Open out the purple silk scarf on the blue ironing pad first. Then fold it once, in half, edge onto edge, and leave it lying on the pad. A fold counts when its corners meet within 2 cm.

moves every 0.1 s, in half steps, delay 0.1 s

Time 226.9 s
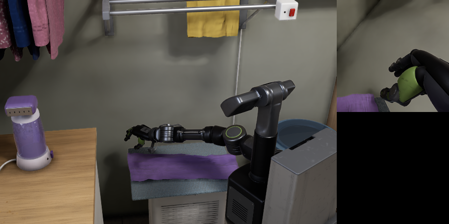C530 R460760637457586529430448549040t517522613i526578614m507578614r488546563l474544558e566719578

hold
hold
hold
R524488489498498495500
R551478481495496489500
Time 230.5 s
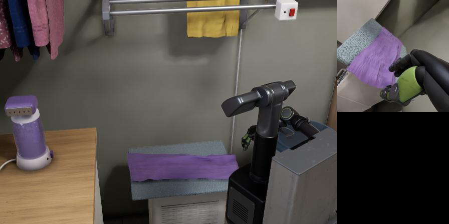C530 R591757619480598502402480508040t517522613i526578614m507578614r488546563l474544558e656726551

hold
hold
R481506522501500506500t500498500i500502500m500502500
R463512545502500514500
R450518564503500521500
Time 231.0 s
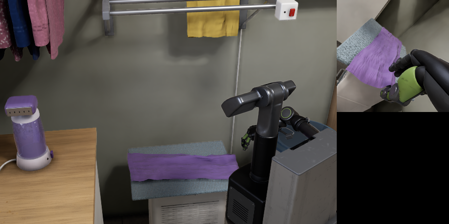C530 R590757621478598502403478508040t517522613i526578614m507578614r488546563l474544558e655725552

R447520568502500523500
R452524563501502522500
R460528553504502518500
R474536536503502512500
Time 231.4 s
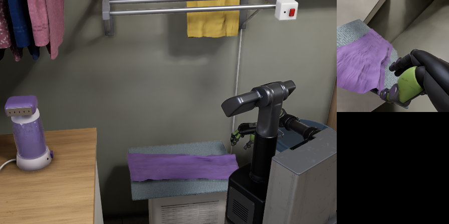C530 R579762634464593502407464508043t516520613i526580614m507580614r488546563l474544558e648719564

R487542519
R496542506
R498538501
R499522498
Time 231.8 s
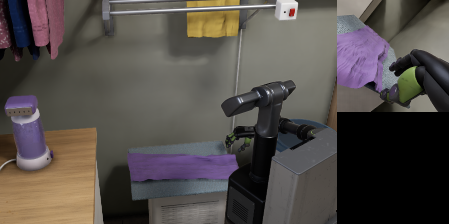C530 R576769639459591503409459508043t516520613i526580614m507580614r488546563l474544558e643716570

hold
R499500498
hold
hold
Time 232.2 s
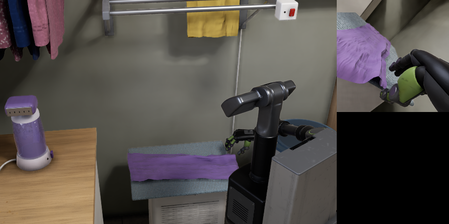C530 R576773639459591503409459508043t516520613i526580614m507580614r488546563l474544558e642716571

R497510497
R492522497
R488530497
R486528498
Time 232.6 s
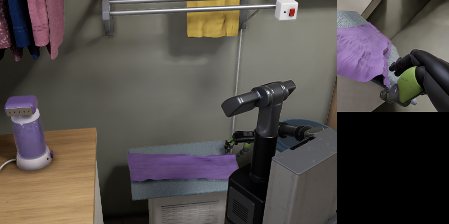C530 R575776639459591503409459508043t516520613i526580614m507580614r488546563l474544558e641716572

R481518497
R477508497502500499500
R475500498
R475498498
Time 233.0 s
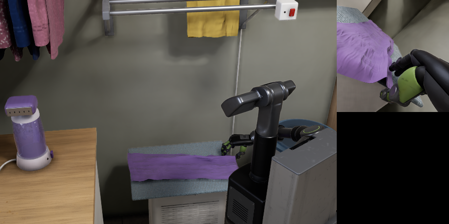C530 R571779639460591504409459508043t516520613i526580614m507580614r488546563l474544558e638716574

R479492498
R485484500
R489480500
R490480498
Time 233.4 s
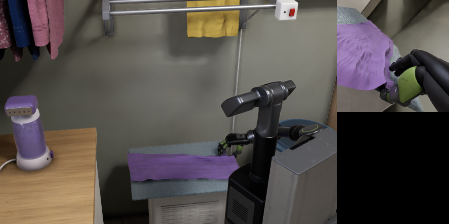C530 R567778639460591504409460508044t516520613i526580614m507580614r488546563l474544558e637715575

R492486497
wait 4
Rt500503500i500497500m500497500
Rt500505500i500495500m500495500
Rt500505500m500495500
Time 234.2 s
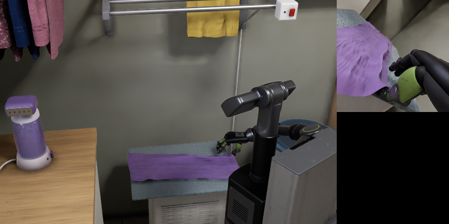C530 R566776638460591504409459508043t516520613i526579614m507579614r488546563l474544558e638715575

Rt500499500i500497500m500495500
Rt500499500i500498500m500495500
Ri500498500m500495500
Ri500497500m500495500
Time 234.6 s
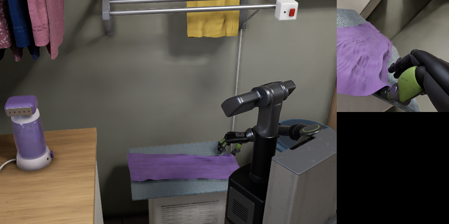C530 R566776638460591504409460508035t516522613i526574614m507573614r488546563l474544558e638715575

Ri500497500m500495500
Ri500496500m500495500
Ri500495500m500494500
Ri500495500m500494500
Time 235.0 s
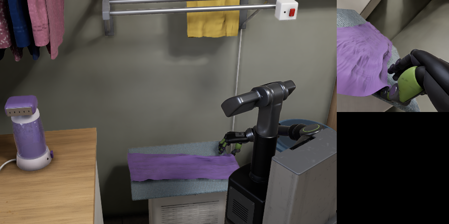C530 R566776638460591504409459508031t516522613i526571614m507568614r488546563l474544558e638715575

Ri500496500m500494500
Ri500495499m500494500
Ri500495499m500494500
Rm500494500
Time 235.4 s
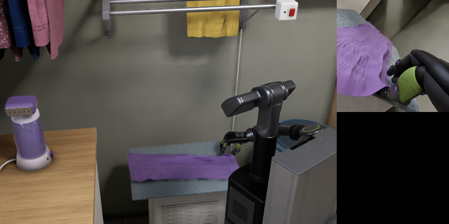C530 R566776638460591504409459508024t516522613i526565613m507560615r488546563l474544558e638715575

Rm500494500
Ri500499500m500494499
Ri500499500
Ri500498499
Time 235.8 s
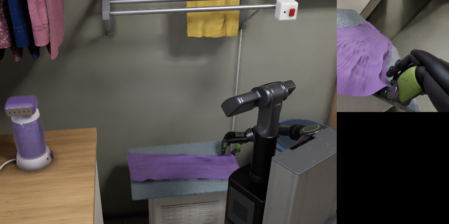C530 R566776638460591504409459508019t516522613i526561612m507554615r488546563l474544558e638715575

Ri500496499
hold
Ri500499500
Ri500497499
Ri500496499
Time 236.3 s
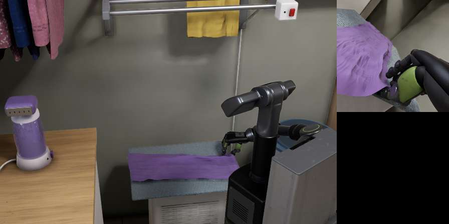C530 R566776638460591504409459508016t516522613i526558612m507550614r488546563l474544558e638715575

hold
Ri500497499
Rt501514498i499497499m499496498
Rt503530492i497492497m498489495r500500498l500500498
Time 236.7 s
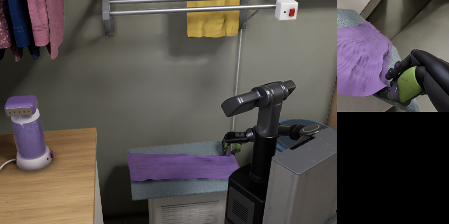C530 R566776638460591504409459508013t516522613i526553610m507550614r488546563l474544558e638715575

Rt500508500i500499500m500501501r500500501l499500500
Rt499500502r500500501l500500501
Rt501512496i499495498m499496497r500501500l500500501
Rt504529487i496488494m498488492r500500497l501500498
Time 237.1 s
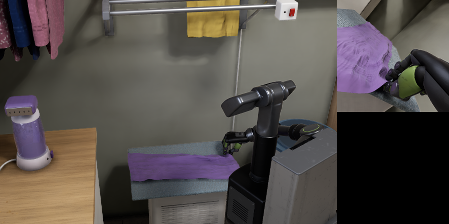C530 R566776638460591504409459508000t516534613i525551610m506549614r488546564l474544558e638715575

R502498499t506537478i495484491m496483488
R510494502m496484489
R519490509i495487492r500500498l500500498
R520486515498500501500m497484489r500500498
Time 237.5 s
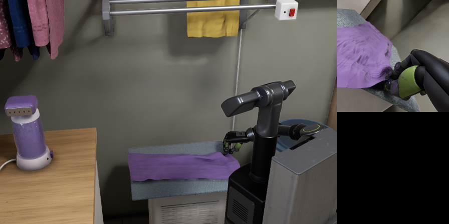C530 R567775639460591504409460508000t516536612i525549609m506548613r488546561l475544556e638715574

R516488521r500500498l500500498
R511492526r500500498l500500498
R508494527r500500498
R504496518r500500498l500500498
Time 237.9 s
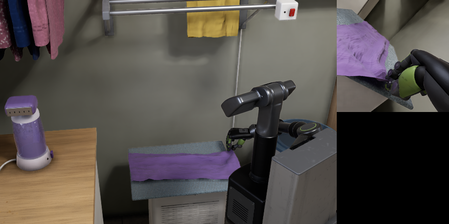C530 R570774643459591503409459508000t516536612i525549609m506548613r488546559l475544554e636714576

R501498506r500500498
Rr500501498l500501499
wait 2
Rr500501499l500501499
hold
R502498499
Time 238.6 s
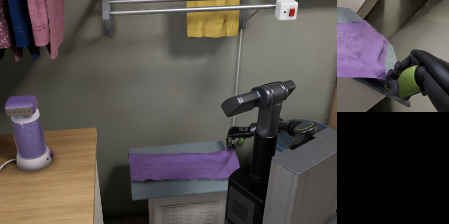C530 R571773646459591503409459508000t516536612i525549609m506548613r488547555l474545551e633714578

hold
R501498497
hold
hold
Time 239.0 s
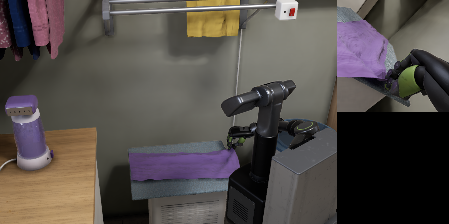C530 R571773645459591503409459508000t516536612i525549609m506548613r488548555l474546550e633714578

hold
R499500507
R498500514
R497502519502500499500
R497502519
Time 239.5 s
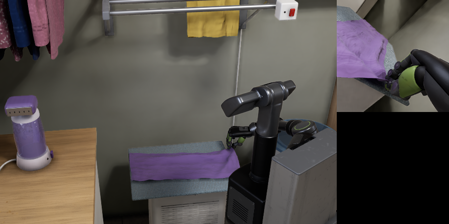C530 R571774647459591503409459508000t516536612i525549609m506548613r488548555l474546550e632714579

R499502518
R498500516
R497500508
hold
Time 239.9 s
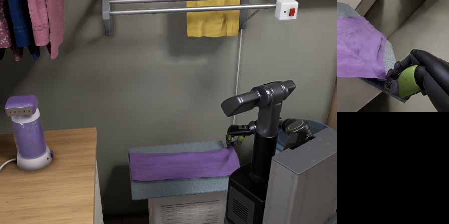C530 R571774651459591504409459508000t516536612i525549609m506548613r488548555l474546550e627715581

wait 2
Rt505532483i496490495m498488492r500500501l500500501
R498500501t502515494i501505502m500505500r500499503
R498502501t500493501i501523505m501525502r500499507l500499504
R497502499t500483502i502527505m501530502r500500505l500498506
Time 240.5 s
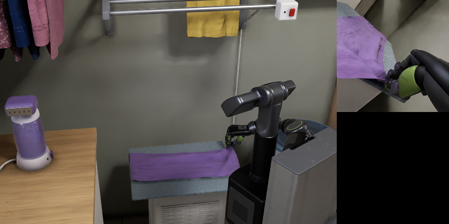C530 R571775651460591504409459508000t516537611i525550609m506549613r488547556l474546551e626715582

Rt500477503i501524502r500500505
R499500498t500486501i499515500m500513499l500499504
R506500499i499507500l500500502
R515498500i499504500
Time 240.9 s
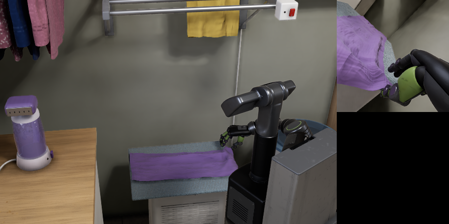C530 R570775652460591504409459508040t517521613i527576614m507578615r488547563l474544557e626716582

R528496498
R535492495t500500501
R537484490499500498500
R534476483500500496500t500501500
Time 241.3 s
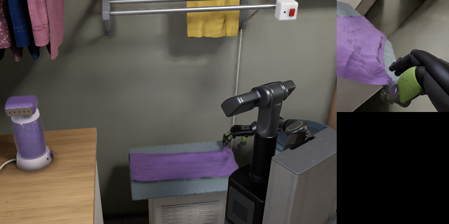C530 R574775652460591504409459508044t516519613i526580614m507581614r488547563l474544558e627716581

R533468470499500492500
R530462456498500490500
R526462445498500490500
R520468438500500491500
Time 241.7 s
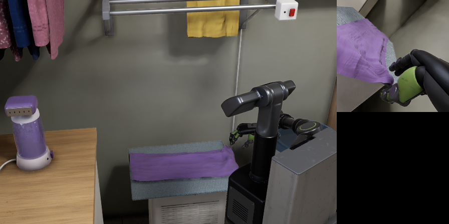C530 R582769646464593503407464508044t516520613i526580614m507581614r488547563l474544558e637714575

R517478444499500494500
R513486455499500494500
R506494473
hold
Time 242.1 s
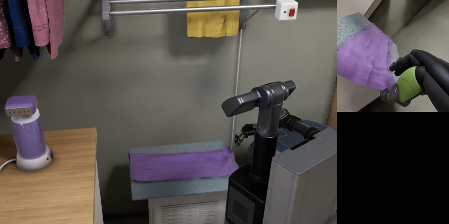C530 R586765636468595503406468509044t516520613i526580614m507581614r488547563l474544558e649721563

R499498498
hold
hold
R472496502500496496500
R442494502500494491500
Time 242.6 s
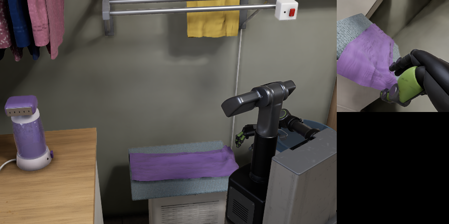C530 R586764634469595503405469509044t516520613i526580614m507581614r488547563l474544558e649722562

R414492504499494487500
R405494503499494487500
R400492506500492485500
R397492505500492485500
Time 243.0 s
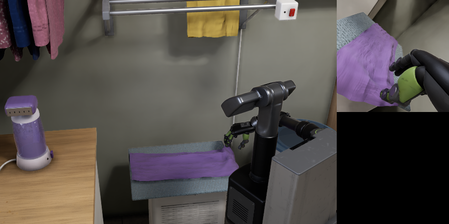C530 R572763635477597501403476505044t516520613i526580614m507581614r488547563l474544558e643715570

R397492505500492485500
R399496504501492487500
R398500502501494488500
R398508498501494488500
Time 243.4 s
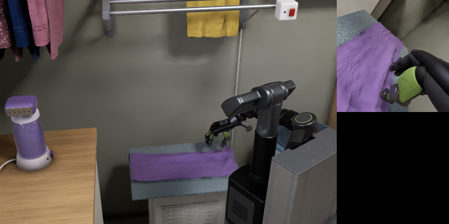C530 R551762636487599499401487499044t516520613i526580614m507581614r488547563l474544558e627705580

R400514497501494488500
R402518496502494490500
R410518495503496492500
R421518494501498493500
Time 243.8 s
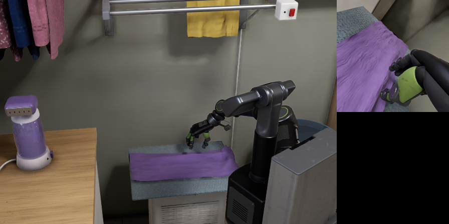C530 R531765636496600499400496494044t516520613i526580614m507581614r488547563l474544558e608702586

R441520496502498495500
R463526497501498497500
R484530498
R493532499
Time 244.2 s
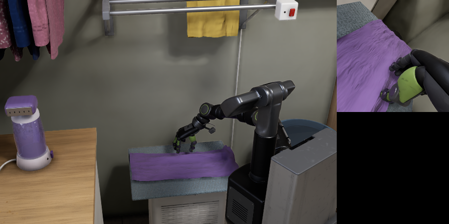C530 R519770635500600499400500492044t516520613i526580614m507581614r488547563l474544558e594705587

R497532499
R499528498
R502518499
hold
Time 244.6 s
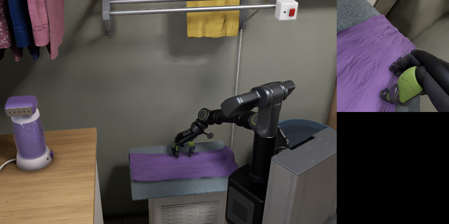C530 R518777635500600499400500492044t516520613i526580614m507581614r488547563l474544558e593708587

hold
hold
hold
R501478497502500499500
R508458499e518484501
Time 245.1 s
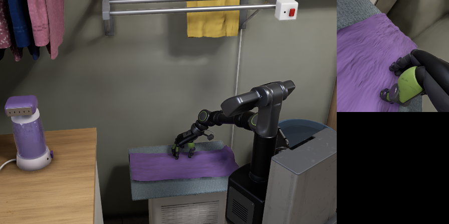C530 R518778635500600500400500492044t516520613i526580614m507581614r488547563l474544558e593709587

R531450501
R557460505
R578474507
R587488507
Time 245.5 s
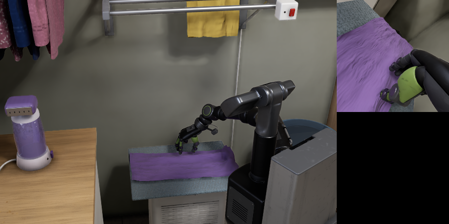C530 R524770636500600501400500493044t516520613i526580614m507581614r488547563l474544558e600705587

R587494509
R580498508
R562506505
R543518503
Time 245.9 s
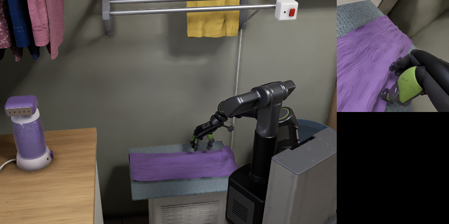C530 R541768638500600500400500493044t516520613i526580614m507581614r488547563l474544558e612704585

R521528502
R508532499
R502532499
R499528498
